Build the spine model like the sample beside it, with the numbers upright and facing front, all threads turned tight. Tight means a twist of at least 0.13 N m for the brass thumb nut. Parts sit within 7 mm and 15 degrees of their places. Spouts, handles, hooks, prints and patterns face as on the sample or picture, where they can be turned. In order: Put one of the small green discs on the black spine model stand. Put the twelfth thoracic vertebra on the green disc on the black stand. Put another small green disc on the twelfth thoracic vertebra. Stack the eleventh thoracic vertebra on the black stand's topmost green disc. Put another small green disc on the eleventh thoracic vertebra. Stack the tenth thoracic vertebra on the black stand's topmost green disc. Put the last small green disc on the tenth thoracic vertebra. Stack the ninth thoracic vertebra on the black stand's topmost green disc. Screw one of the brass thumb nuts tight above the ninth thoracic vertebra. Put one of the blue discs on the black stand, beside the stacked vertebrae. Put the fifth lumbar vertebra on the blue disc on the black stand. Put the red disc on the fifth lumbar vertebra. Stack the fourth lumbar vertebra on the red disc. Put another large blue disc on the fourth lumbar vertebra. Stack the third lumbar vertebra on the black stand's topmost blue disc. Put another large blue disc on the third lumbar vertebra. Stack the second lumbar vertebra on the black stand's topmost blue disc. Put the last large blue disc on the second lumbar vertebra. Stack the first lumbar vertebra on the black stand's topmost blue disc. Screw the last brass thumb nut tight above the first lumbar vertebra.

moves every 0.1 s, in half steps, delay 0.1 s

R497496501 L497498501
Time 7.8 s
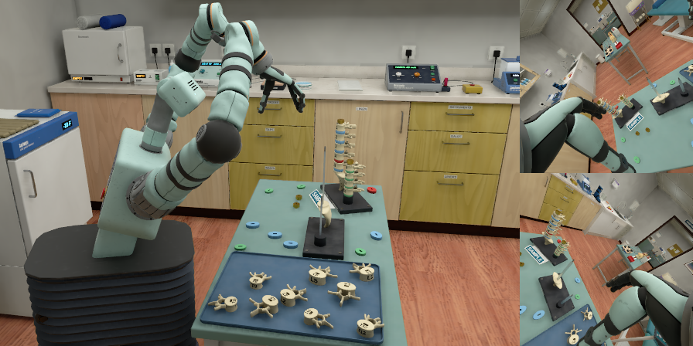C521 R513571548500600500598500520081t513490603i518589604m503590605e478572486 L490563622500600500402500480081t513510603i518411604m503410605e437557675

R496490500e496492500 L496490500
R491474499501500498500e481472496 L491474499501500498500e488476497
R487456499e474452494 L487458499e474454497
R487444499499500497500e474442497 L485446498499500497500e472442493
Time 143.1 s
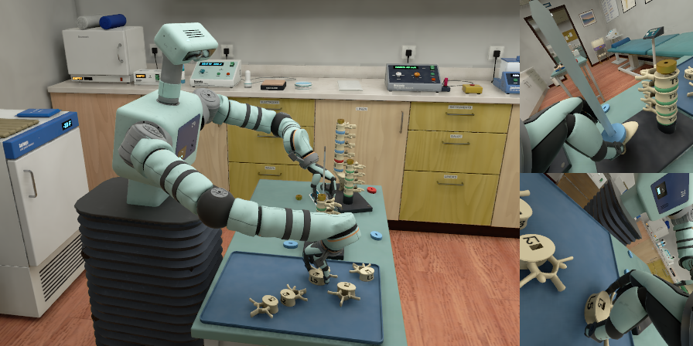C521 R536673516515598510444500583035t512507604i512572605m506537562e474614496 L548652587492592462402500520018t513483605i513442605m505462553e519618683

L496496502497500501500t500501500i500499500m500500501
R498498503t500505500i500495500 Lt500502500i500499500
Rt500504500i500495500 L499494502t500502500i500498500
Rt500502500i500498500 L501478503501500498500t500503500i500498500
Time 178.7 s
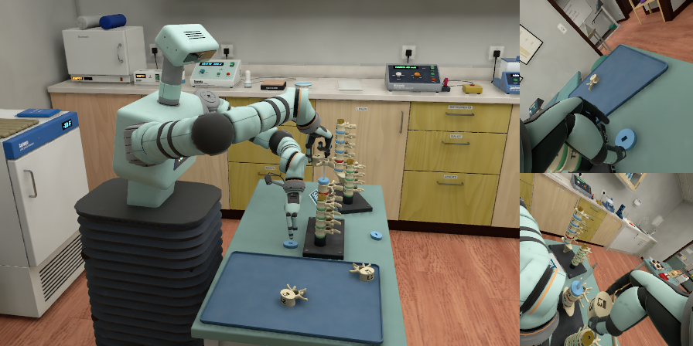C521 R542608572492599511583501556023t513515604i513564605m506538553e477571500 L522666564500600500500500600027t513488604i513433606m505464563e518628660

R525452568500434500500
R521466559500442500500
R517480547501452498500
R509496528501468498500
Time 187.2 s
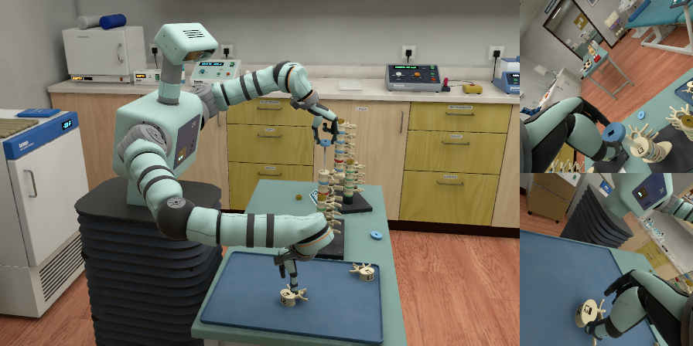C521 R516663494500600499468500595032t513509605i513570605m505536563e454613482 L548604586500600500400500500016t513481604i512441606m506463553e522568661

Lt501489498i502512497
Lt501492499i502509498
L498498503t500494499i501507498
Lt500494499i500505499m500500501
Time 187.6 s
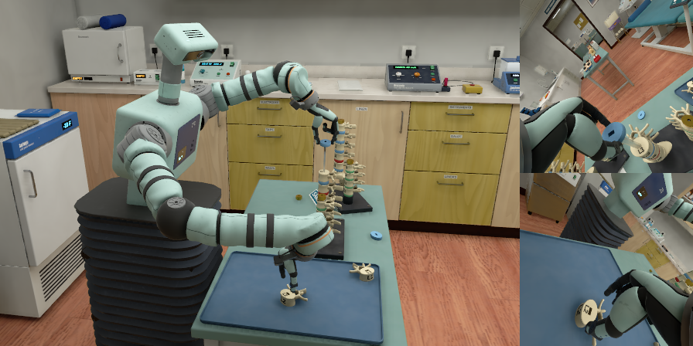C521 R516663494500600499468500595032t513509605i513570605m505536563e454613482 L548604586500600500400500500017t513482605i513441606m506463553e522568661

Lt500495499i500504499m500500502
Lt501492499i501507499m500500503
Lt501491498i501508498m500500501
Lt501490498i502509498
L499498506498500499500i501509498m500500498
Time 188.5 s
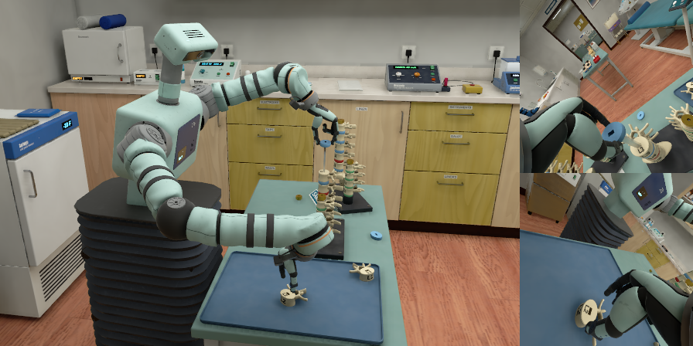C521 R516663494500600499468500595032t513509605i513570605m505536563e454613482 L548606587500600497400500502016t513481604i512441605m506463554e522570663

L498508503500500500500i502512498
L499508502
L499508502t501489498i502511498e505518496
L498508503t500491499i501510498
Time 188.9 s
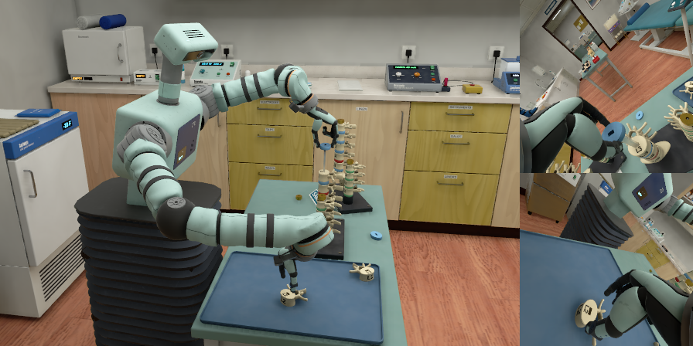C521 R516663494500600499468500595032t513509605i513570605m505536563e454613482 L548608587500600498400500502017t513481604i512441606m506462553e523572663

L498510503t500493499i501508498
L498510503t500494499i501506499m500501501
L499508502t500495499i501505499m500501503
L497504501t500496499i500504499m500501504
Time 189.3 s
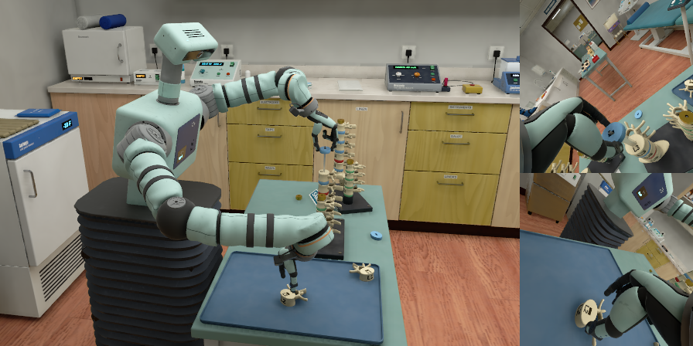C521 R516663494500600499468500595032t513509605i513570605m505536563e454613482 L548611587500600497400500502017t513482605i513441606m506462553e523574664

L496500502t500496499i500503499m500501504
hold
Lt501492499i501507499
Lt501488498i502512498
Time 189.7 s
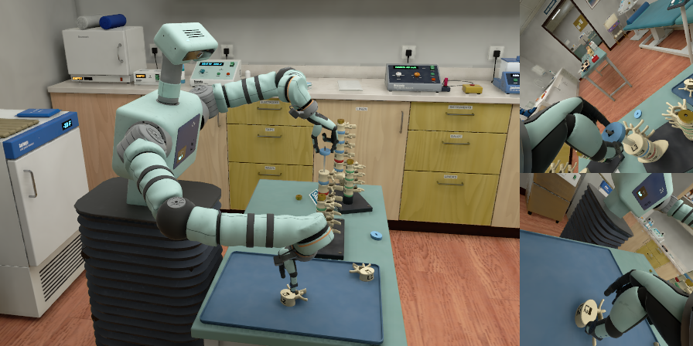C521 R516663494500600499468500595032t513509605i513570605m505536563e454613482 L548611587500600497400500502017t513482604i512440605m506464557e524574664

R498502503 L498500503497500501500t502482496i503518496m500499498
R498514503 L498504503496500500500m500500497
R500526504 L498506503491500499500t501487497i502514497
R498536503 L500504504484500500500t501490498i501510498m500500498
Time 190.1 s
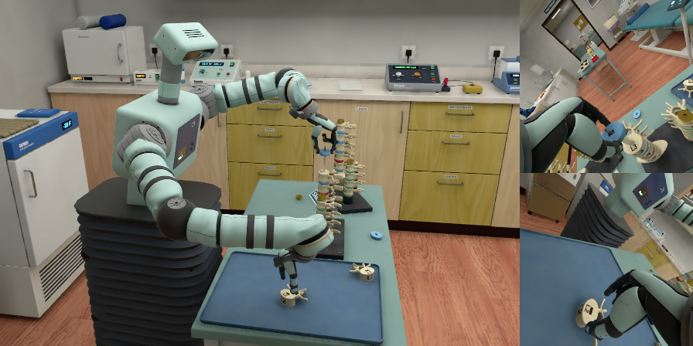C521 R516666495500600500468500595032t513509605i513570605m505536563e455615483 L548613587500600494400500502016t513481605i513441606m506463555e524576665

R498534503501500498500 L499510506484500500500t500492498i500508498m500499498
R498522503 L499524506490500501500t501494499i500506499m500499499
R499510502 L498530503495500501500t500495499i500505499m500500501
L498528503493500500500t500496499i500504499m500501503
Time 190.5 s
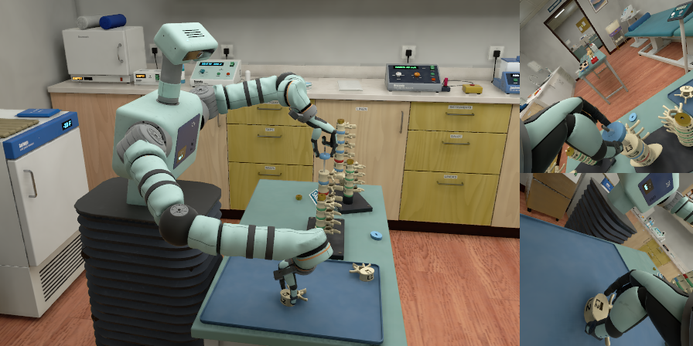C521 R516672495500600500468500595032t513509605i513570605m505536563e455619484 L548617587499599486400500502017t513481605i513441606m506462554e525581669

L498522503487500499500i500504499m500501503
L499518506477500500500t500497499m500500503
L498516508474500501500t501494499i501506499
L499514506477500500500t501490498i502510498m500500501
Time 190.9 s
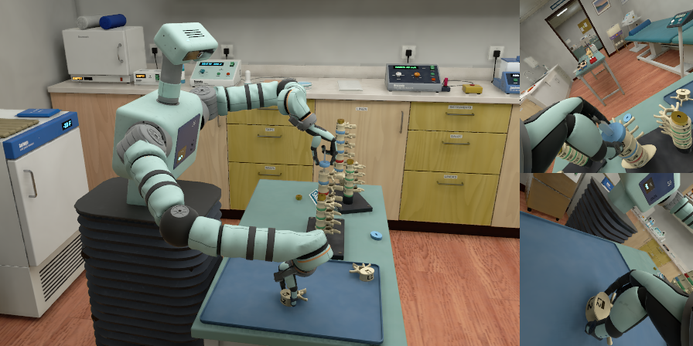C521 R516673495500600500468500595032t513509605i513570605m505536563e455619484 L548622587499596473400500502017t513482604i512440606m506463557e525588675

L498514503484500500500t501485497i502514497m500500498
L498514503t501483496i502515496
L498510503t501484496
Lt501486497i502514497m500500498
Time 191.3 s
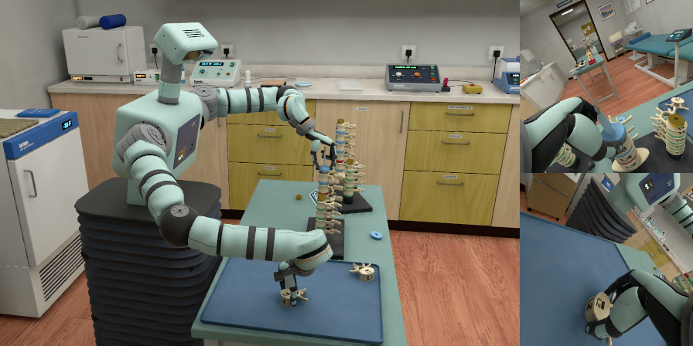C521 R516673495500600500468500595032t513509605i513570605m505536563e455619484 L548626587499593464400500502016t513481604i513441606m506463556e524593678

Lt500488497i501513497m500500498
Li501512497
Lt500490498i501511497m500499498
Lt500491498i501509498
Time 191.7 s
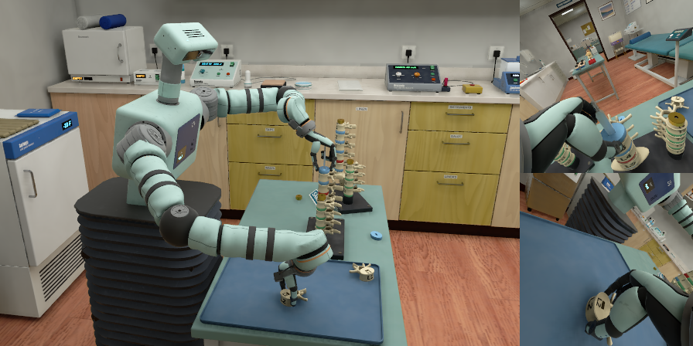C521 R516673495500600500468500595032t513509605i513570605m505536563e455619484 L548626587499593464400500502016t513481604i512441606m506463554e524593678

R498498503499500502500t500505500i500495500 Lt500495499i500505499m500499500
L499496502497500501500t500499500i500500501m500501501
R499496502499500502500i500495500 Lt500501500i500499500
Rt500504500i500495500 L498498503498500499500t500501500i500499500
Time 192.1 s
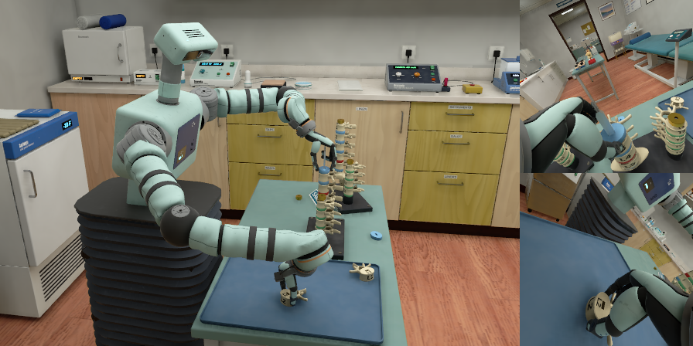C521 R516673495499600500468500595026t513513605i513566605m505536563e456619484 L548626587499593463400500502018t513482604i512440606m506463554e524593679

Rt500504500i500495500 L497490505t500502500i500498500
Rt500502500i500498500 L496478511503500499500t500503500i500497500
Rt500509499i501492499m500500498 L491474532504504500500t500506500i500493500m500500503
Rt501515497i502485497m500500497 L484482560505508499500t500504500i501495499m500500505
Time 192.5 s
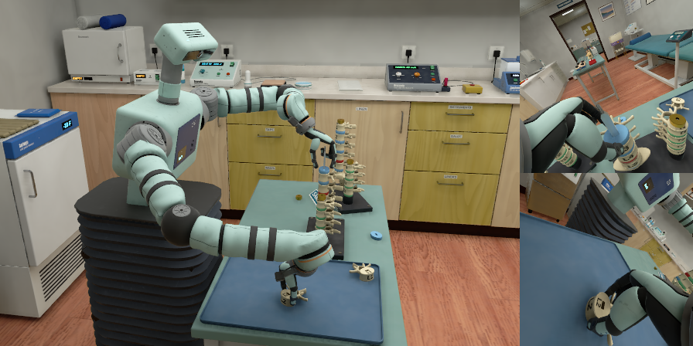C521 R516673495499600500468500595024t513514605i513564605m505536562e456619484 L547623590499594465400500503023t513485604i512436606m506463554e523590682

R499486506500502500500t501518496i502483496 L478498586507512500500m500500505
R502470513501504498500t501519496i502481496m500500497 L477512603509516501500m500500505
R511448529499508497500m500500497 L480520602509518501500m500500504
R523426553498516499500 L483518585509520501500
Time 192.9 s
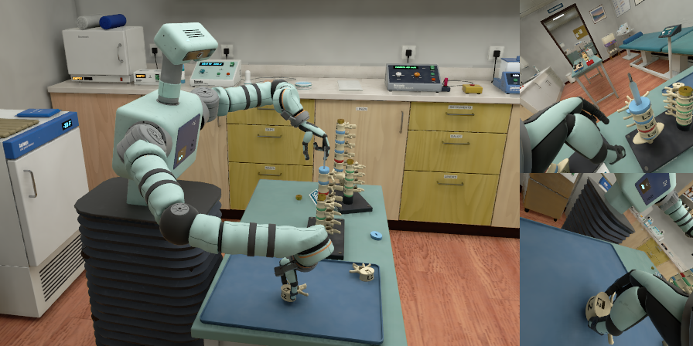C521 R517667498500600500471500596022t513515604i513563605m505537558e455616483 L543625611496595470401500514027t512488604i513433605m506464561e515590702

R532416572500522500500m500500497 L487514562507516500500
R538420582503524499500 L490510538505510499500
R539422588503526499500 L492506518503506499500
R540424590500526500500t502518496m500500498 L496500507
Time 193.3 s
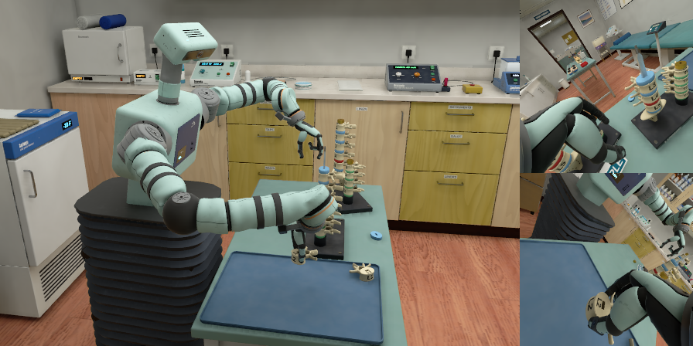C521 R525649515500600500489500599022t512515604i513563605m505537556e459610484 L540628620494597474403501523027t512488604i513433605m506464562e508590711

R541424593500526500500
R541424593503524499500
R538424594503522499500m500501498
R537424596501522498500
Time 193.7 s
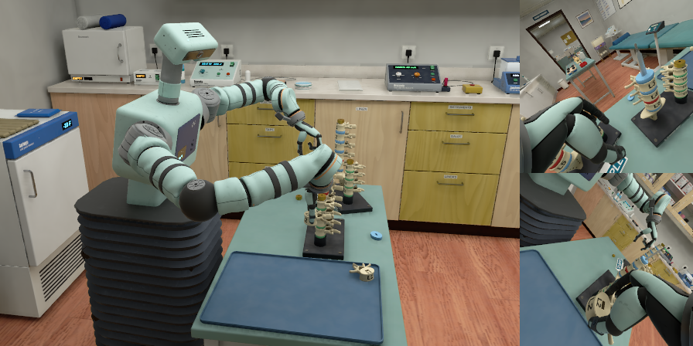C521 R535633536499600499507501600022t513515604i513563605m505537554e469604489 L540628620494597475403500523027t512488604i513433605m506464562e508590711

R534424596501520498500
R530424596501518498500
R526424598501520498500
R523424599501520498500
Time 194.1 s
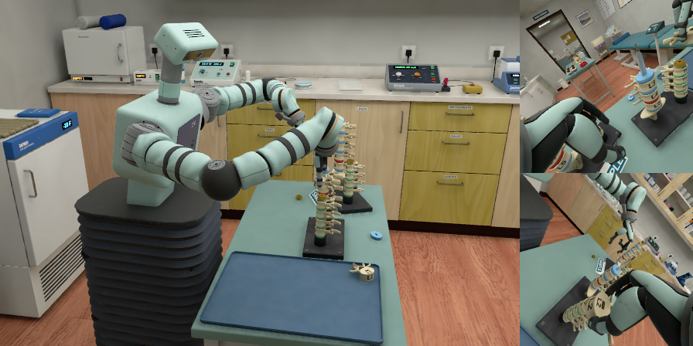C521 R542617557500600499522501597023t513515604i513563605m505538553e480595499 L540628620494597475403500523027t512488604i513433605m506464562e508590711

R522426598501520498500
R520430597501522498500
R513442589501520498500
R510460575501516498500
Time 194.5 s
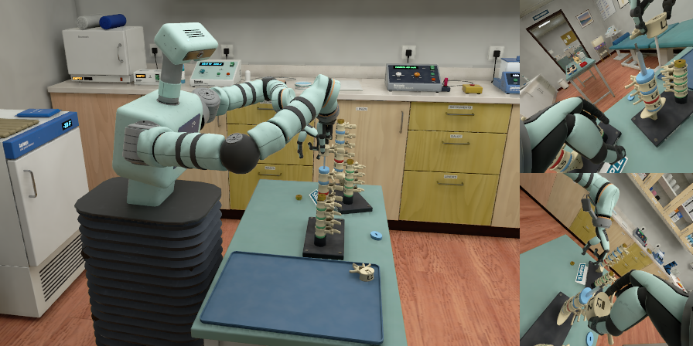C521 R546602579500600499537501593023t513515604i513563605m505538553e489584512 L540628621494597475403500523027t512488604i513433605m506464562e508590711

R506480554501512498500
R502500529501508498500
R500506512
R498504503
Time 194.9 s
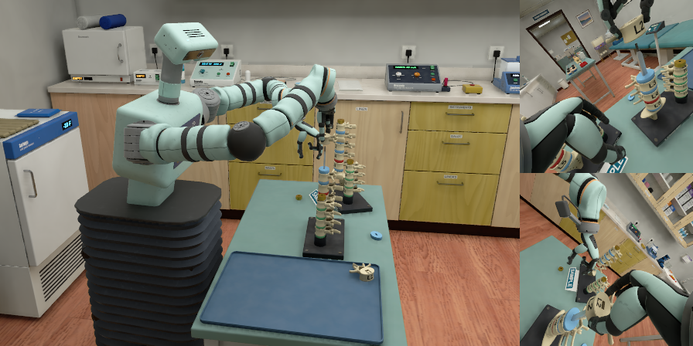C521 R548601587500600500543500590023t513515604i513563605m505538553e491582517 L540628621494597474403500523027t512488604i513433605m506464562e508590711

hold
hold
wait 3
R496498495 L498498496
L496498495
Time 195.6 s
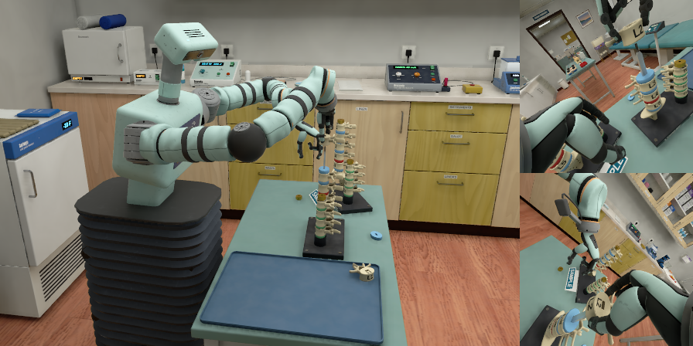C521 R548602587500600500543500590023t513515604i513563605m505538553e491582516 L540628620494597474403500523027t512488604i513433605m506464562e508590711

hold
R497496498
L498496499
R498498499502502501500t503518496
R499500497502506504500
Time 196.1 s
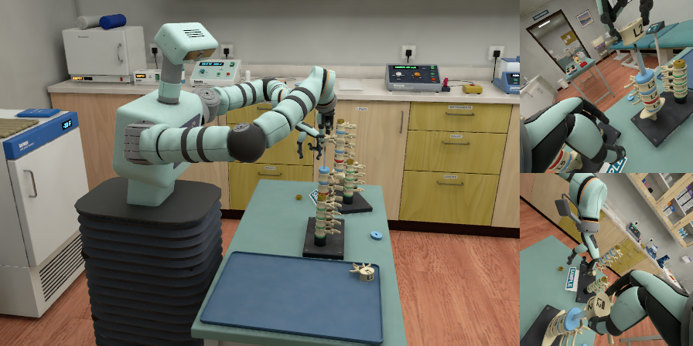C521 R548602587500600500543500590023t513515604i513563605m505538553e491583516 L540628620494597475403500523027t512488604i513433605m506464562e508590711

R502504497501510505500
R501506498
R498508499502502501500
R496508500
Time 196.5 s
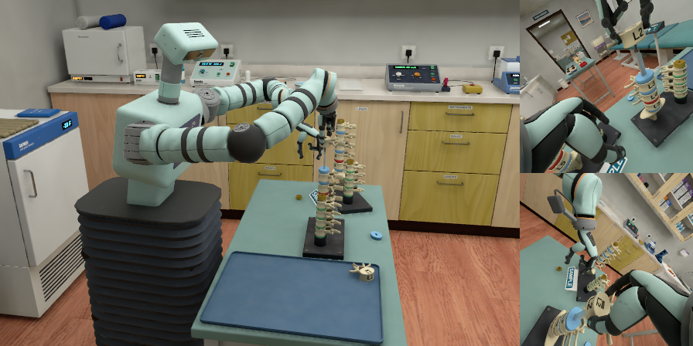C521 R548604586497600501548500588023t514515605i513563605m505538553e491583516 L540628620494597474403500523027t512488604i513433605m506464562e508590711

R498508499
R498508499
R498508499
R497508498
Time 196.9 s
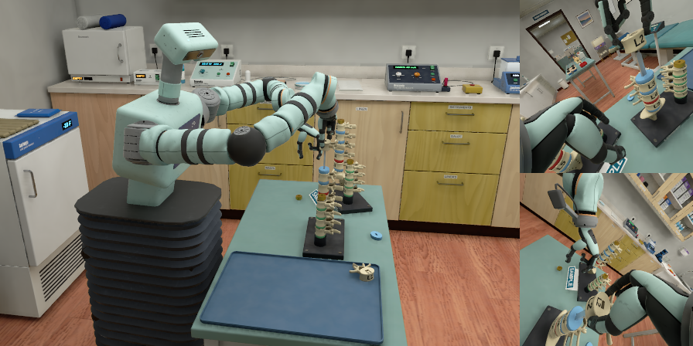C521 R548606586497600502548500588023t514515605i513563605m505538553e491585516 L540628620494597474403500523027t512488604i513433605m506464562e508590711

R496508500
R496508500
R498508499
hold
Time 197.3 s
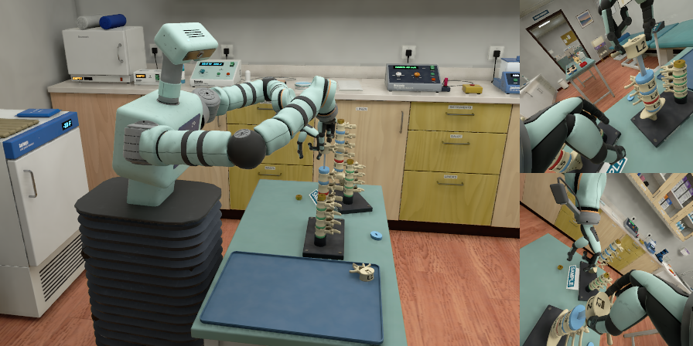C521 R548608586497600502548500588023t514515605i513563605m505538553e491587515 L540628620494597474403500523027t512488604i513433605m506464562e508590711

hold
Rt500518496
hold
R496498500
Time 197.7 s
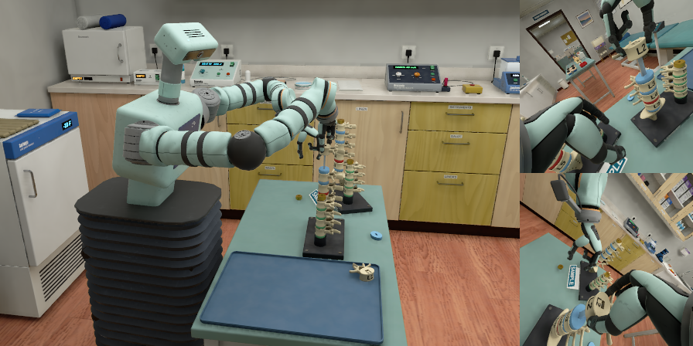C521 R548609586497600502548500588023t514515605i513563605m505538553e491587515 L540628620494597474403500523027t512488604i513433605m506464562e508590711

R496508500
R497516498
R498514499502500504500
R498510499506500510500
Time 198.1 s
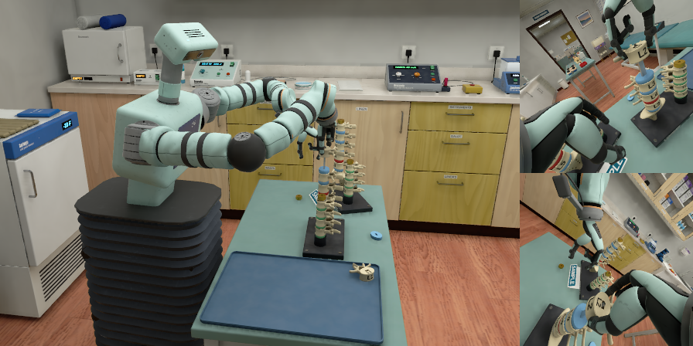C521 R548612586497600502548500588023t513515604i513563605m505538553e491589515 L540628620494597474403500523027t512488604i513433605m506464562e508590711

R499508497506500513500
R499510497507500511500
R498522499
R498534499501500503500
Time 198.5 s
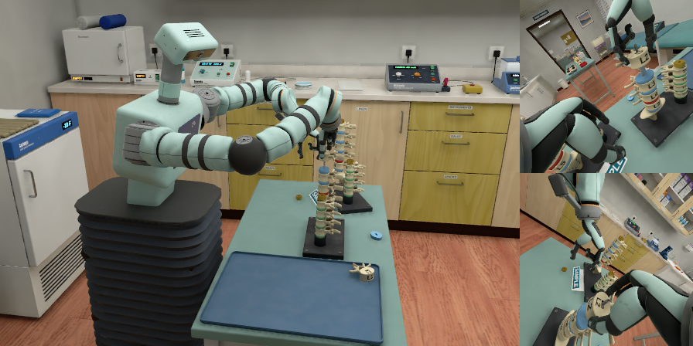C521 R548615586488599507548500588023t513515604i513563605m505538553e491592515 L540628620494597474403500523027t512488604i513433605m506464562e508590711

R497528498503500506500
R498514499507500508500
R498506499505500507500
R498502499503500506500
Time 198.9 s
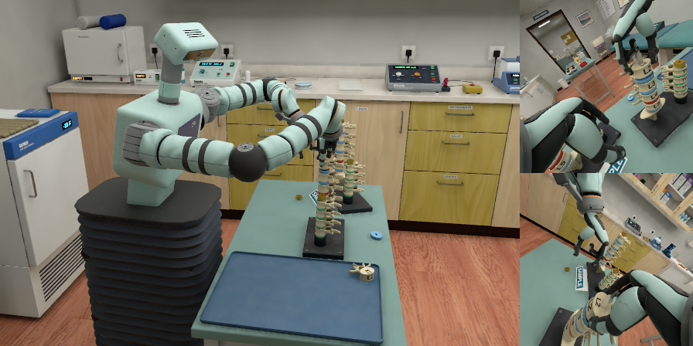C521 R548620586483598509548500588023t513515604i513563605m505538553e492595516 L540628620494597475403500523027t512488604i513433605m506464562e508590711

R498500499
hold
R497498498
hold
Rt501514498i501486497 L497494501t500499500
